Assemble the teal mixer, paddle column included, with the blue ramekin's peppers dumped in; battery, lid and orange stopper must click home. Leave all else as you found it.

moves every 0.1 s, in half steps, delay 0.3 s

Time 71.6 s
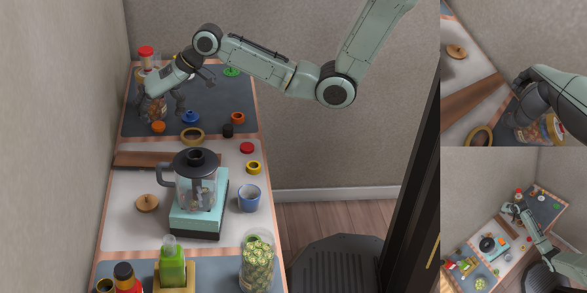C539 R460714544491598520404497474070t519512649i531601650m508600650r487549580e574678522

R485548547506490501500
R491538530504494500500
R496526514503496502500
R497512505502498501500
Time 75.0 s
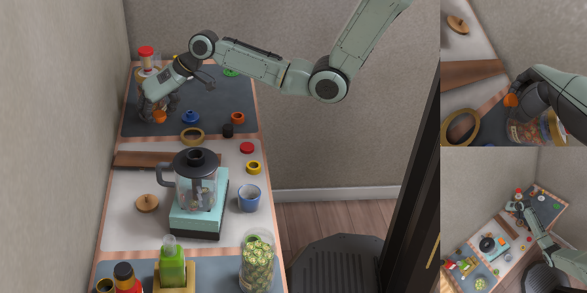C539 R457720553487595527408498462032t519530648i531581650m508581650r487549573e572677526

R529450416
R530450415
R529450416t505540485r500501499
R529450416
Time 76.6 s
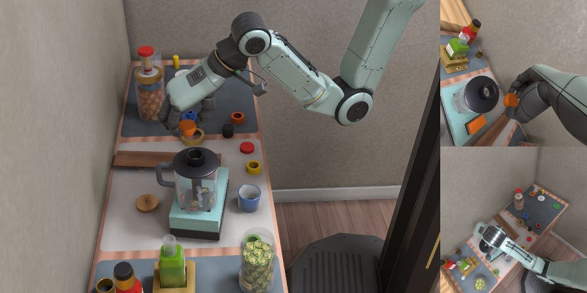C539 R483676480487595527408498462031t519530648i531581650m508581649r487551568e576678505

R503516492
hold
hold
hold
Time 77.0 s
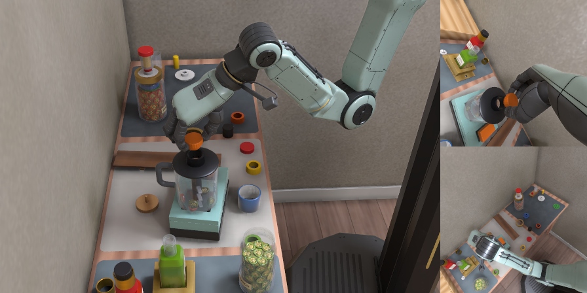C539 R486678470487595527408498461031t519530648i531581650m508581649r487551568e578678502

hold
R502510501
R503522499
R503526499
R502526501
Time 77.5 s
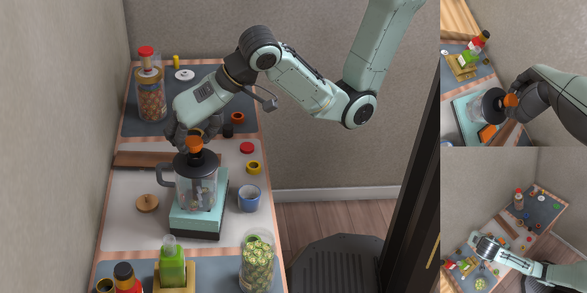C539 R486679470487596526408498461031t519530648i531581650m508581649r487551568e578678502

R500532500
R500536500
R500538500
R499548502i497481494
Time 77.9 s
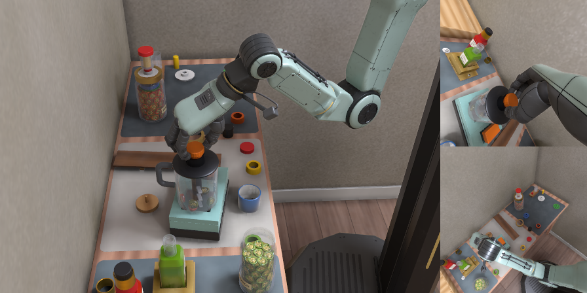C539 R487684470487596526408498461031t519530648i531581650m508581649r487551568e581679504

R499548502500500496500
hold
hold
hold
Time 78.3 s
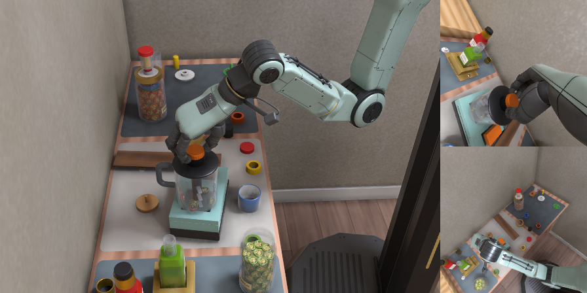C539 R487686470485595526408496461031t516530648i531579649m507581649r487551568e583679505

hold
R498526503
R498508503
R498502503
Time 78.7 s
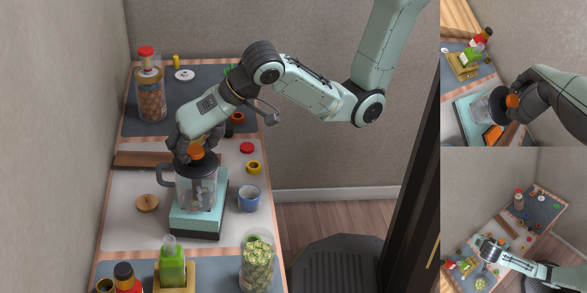C539 R487686469485596525408495462031t514530648i530579649m507581649r487551568e583680505

R500498504
R501496503
R501494503
R499492502
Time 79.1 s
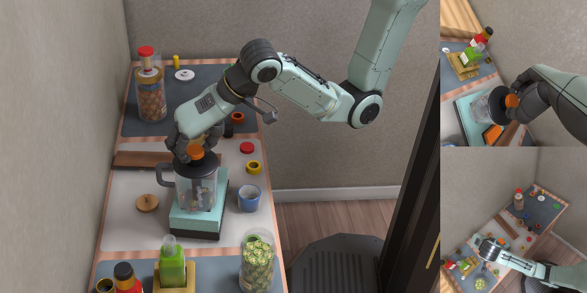C539 R487686470487596526408498461031t516529648i531579649m507581649r487551568e582680504

R500490500t505541484
R501488498
R501488498
hold
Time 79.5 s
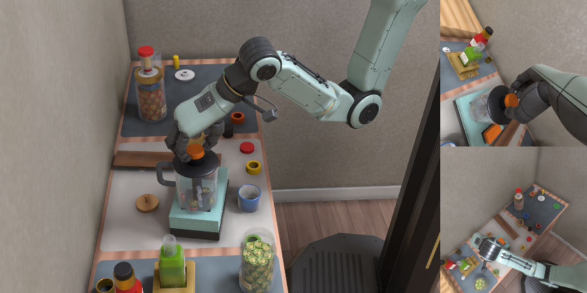C539 R487685470487596526408498461031t518530648i531580649m507581649r487551568e582679504

Rt504540485
hold
hold
hold
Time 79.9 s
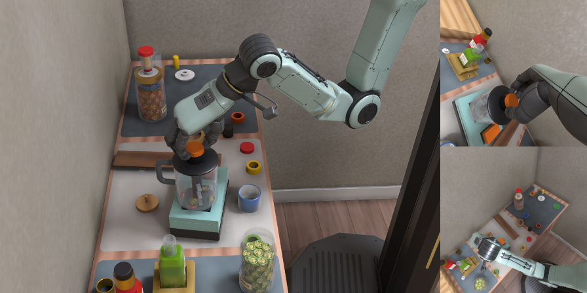C539 R487683470487596526408498461031t518530648i531580649m507581649r487551568e581679504

R502508501t502521495i499490498m500490497
R502518501t501500500i500499500m500499500
R502518501t500499500i500501500m500501500
R502510501
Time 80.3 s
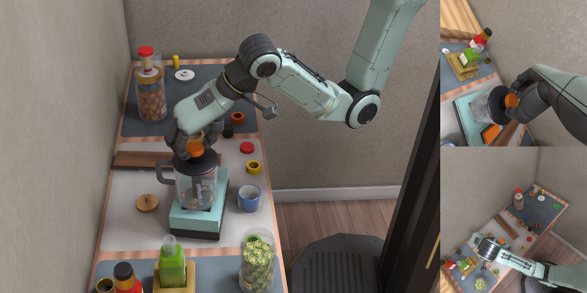C539 R487683470487596526408498461031t517530648i531580649m507581650r487551568e581679504

R499506502t500501500i500501500m500501500
R498498503t500500499i500502500m500501500
R499486502t500496499i500506500m500505500r500500501
R502468501t501493500i499511500m500510500r500498506
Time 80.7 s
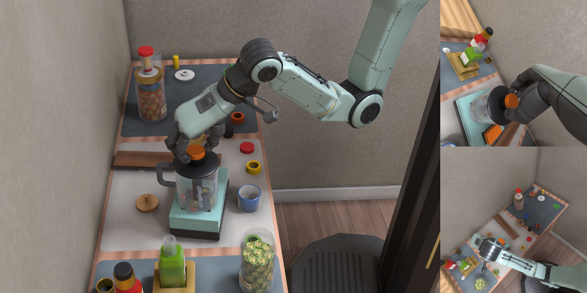C539 R487686470487596526408497461036t517527649i531581649m507582650r487551568e582679504

R506444501500500504500t502490500i499512500m500511500r500499506
R514428504498500511500t502491500i500511500m501511500r500499507
R525426509495502516500t501491500i500510500m501510500r500499506
R535434512494500517500t500491500i500510500m500510500r500499505
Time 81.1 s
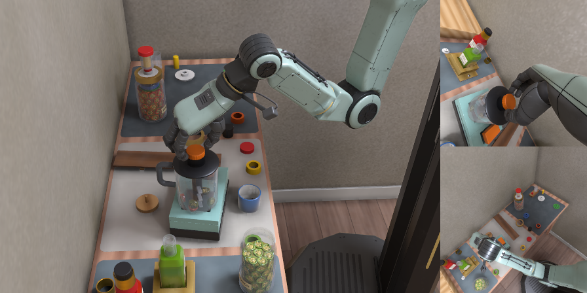C539 R487682470487596526408498461045t518523648i531588650m508588650r487551570e580679503

R531454510495500516500t500490500i500511500m500510500r500499503
R522472507497500512500t500490500i500511500m500510500
R510488504t500489500i500511500m500511500
R502498501t500489500i500510500m500511500
